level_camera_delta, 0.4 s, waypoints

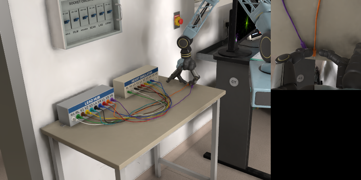R 280 788 1955, 6 100 4, -80 3 60, 16, tips 0 -21 157, 30 125 157, 0 18 160, -30 123 159. Base. Camera 799, -2 38 92, 100 6 0

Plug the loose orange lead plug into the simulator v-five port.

R485501511502500504501t500499501i500500500m500500500r500502498 B500500500
